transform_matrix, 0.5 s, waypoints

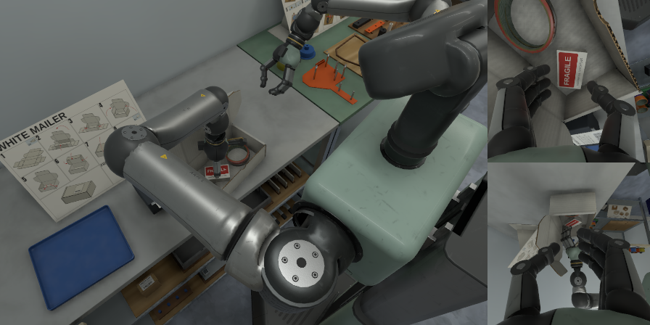R 525 -262 221, 3 70 -71, -100 -2 -6, 29, tips 0 -23 144, 23 22 147, 0 23 146, -23 23 146. L 512 19 79, 9 1 -100, -75 66 -6, 58, tips 0 39 145, 23 -37 147, 0 -37 147, -23 -37 147. Base. Camera 37 375 961, 39 -40 -83, -73 -68 -2
right matrix: 0.060 -0.998 0.027 0.525 -0.711 -0.024 0.702 -0.262 -0.700 -0.061 -0.711 0.221; gripper: 0.029; thumb: 0.000 -0.023 0.144; index: 0.023 0.022 0.147; middle: 0.000 0.023 0.146; ring: -0.023 0.023 0.146
left matrix: -0.653 -0.751 0.093 0.512 -0.754 0.657 0.009 0.019 -0.068 -0.064 -0.996 0.079; gripper: 0.058; thumb: 0.000 0.039 0.145; index: 0.023 -0.037 0.147; middle: 0.000 -0.037 0.147; ring: -0.023 -0.037 0.147
base: 0.000 0.000 0.000

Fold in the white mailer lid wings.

right matrix: 0.018 -1.000 -0.004 0.551 -0.722 -0.016 0.692 -0.262 -0.692 -0.009 -0.722 0.222; gripper: 0.030; thumb: 0.000 -0.024 0.145; index: 0.023 0.023 0.147; middle: 0.000 0.023 0.147; ring: -0.023 0.023 0.147
left matrix: -0.896 -0.387 0.219 0.507 -0.417 0.902 -0.112 0.066 -0.154 -0.191 -0.969 0.142; gripper: 0.060; thumb: 0.000 0.040 0.145; index: 0.023 -0.038 0.147; middle: 0.000 -0.038 0.147; ring: -0.023 -0.039 0.147
